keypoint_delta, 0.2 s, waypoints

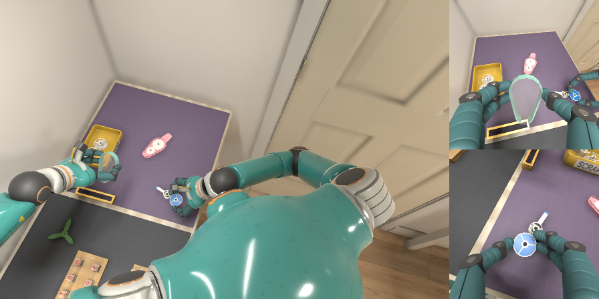R -83 897 294, -57 82 5, -10 -13 99, 32, tips 0 -25 145, 12 22 146, -12 26 147. L -264 759 349, 32 73 61, 89 0 -46, 44, tips 0 34 145, 12 -27 146, -12 -27 146. Base. Camera 917, 7 88 47, 100 -7 0

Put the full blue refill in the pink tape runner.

R500500500498497517502502482t500508498i500496498m500491498 L500500500487500507513500493t500464486i500531488m500532487 B500500500
